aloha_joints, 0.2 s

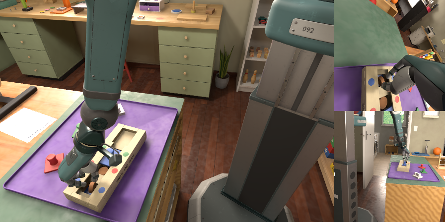R joints 41 78 86 -12 -14, 485 -363 64, -19 -3 -98, 86 -49 -15, 6, tips 15 32 124, 15 62 125, 7 43 74. Torso joints 877. Base. Camera 597 4 568, -60 -48 -64, -61 80 -2
[0.718, 1.356, 1.493, -0.210, -0.249, 0.06, 0.015, 0.032, 0.124, 0.015, 0.062, 0.125, 0.007, 0.043, 0.074, 0.877, 0.000, 0.000, 0.000]

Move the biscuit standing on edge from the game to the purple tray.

[0.718, 1.362, 1.487, -0.211, -0.247, 0.06, 0.015, 0.032, 0.124, 0.015, 0.062, 0.125, 0.006, 0.043, 0.074, 0.877, 0.000, 0.000, 0.000]
